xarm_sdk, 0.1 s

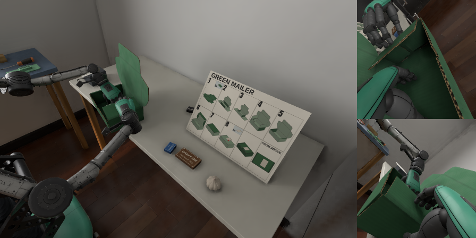R 587 -140 884, 34 50 -79, 17 80 58, 63, tips 15 7 124, 21 85 125, 4 86 125, -12 87 122, -28 85 109. L 613 11 815, 11 -1 -99, -4 100 -1, 96, tips 15 12 123, 21 -100 125, 4 -107 125, -13 -106 121, -28 -105 102. Base. Camera 255 -820 1477, 54 52 -66, 70 -71 1
right.set_servo_cartesian([586.8, -139.5, 884.0, 143.9, 10.5, 160.2])
right.set_gripper_position(560)
right.move_thumb(15.0, 7.5, 124.3)
right.move_index(20.8, 85.0, 124.8)
right.move_middle(4.2, 86.4, 125.2)
right.move_ring(-12.3, 87.1, 121.7)
right.move_little(-27.6, 84.9, 109.0)
left.set_servo_cartesian([613.1, 11.2, 815.3, -179.3, 6.1, -177.5])
left.set_gripper_position(850)
left.move_thumb(15.2, 12.1, 122.7)
left.move_index(20.9, -100.1, 125.5)
left.move_middle(3.8, -106.5, 125.3)
left.move_ring(-12.9, -106.3, 121.2)
left.move_little(-28.0, -104.6, 102.0)
base.move(0.0, 0.0, 0.0)

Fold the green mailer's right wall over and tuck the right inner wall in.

right.set_servo_cartesian([590.5, -137.3, 879.7, 145.7, 10.0, 160.2])
right.set_gripper_position(517)
right.move_thumb(15.0, 13.1, 124.3)
right.move_index(20.8, 81.6, 125.3)
right.move_middle(4.2, 84.3, 125.2)
right.move_ring(-12.3, 82.3, 121.7)
right.move_little(-27.8, 84.0, 108.9)
left.set_servo_cartesian([610.3, 14.5, 796.3, -182.9, 5.1, -178.2])
left.set_gripper_position(752)
left.move_thumb(15.3, 12.0, 122.7)
left.move_index(23.1, -91.7, 127.8)
left.move_middle(5.2, -104.3, 126.3)
left.move_ring(-12.9, -106.5, 121.2)
left.move_little(-28.0, -104.8, 102.1)
base.move(-0.1, -0.1, 0.0)
